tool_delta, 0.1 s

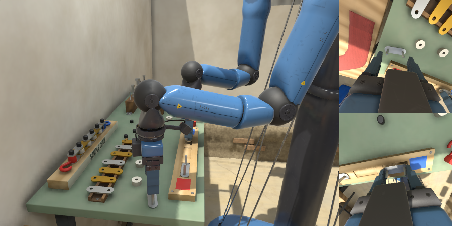R 75 398 841, -1 100 0, 13 0 99, 57. L -43 390 534, 0 100 0, -15 0 99, 70. Base. Camera 452, 0 36 93, 100 -1 0

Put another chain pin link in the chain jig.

R500499506496508500490 L500500511 B500500500
